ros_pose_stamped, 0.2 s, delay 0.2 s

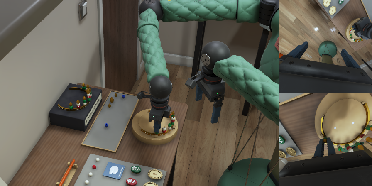R 696 9 875, 0 0 -100, -59 -81 0, 12. L 608 207 1120, 0 0 -100, 0 -100 0, 110. Base. Camera 1145 1067 1948, -26 -74 -62, -95 31 3
right_pose: {position: {x: 0.6959, y: 0.0092, z: 0.8750}, orientation: {x: -0.951, y: 0.308, z: 0.001, w: 0.001}}
right_gripper: {position: 0.0125}
left_pose: {position: {x: 0.6077, y: 0.2067, z: 1.1205}, orientation: {x: -1.000, y: 0.000, z: 0.001, w: 0.000}}
left_gripper: {position: 0.1100}
base: {forward: 0.0000, left: 0.0000, turn_left: 0.000}

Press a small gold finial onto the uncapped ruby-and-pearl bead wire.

right_pose: {position: {x: 0.6959, y: 0.0087, z: 0.8809}, orientation: {x: -0.951, y: 0.308, z: 0.002, w: 0.000}}
right_gripper: {position: 0.0245}
left_pose: {position: {x: 0.6077, y: 0.2066, z: 1.1204}, orientation: {x: -1.000, y: 0.000, z: 0.001, w: 0.000}}
base: {forward: 0.0002, left: 0.0001, turn_left: 0.000}
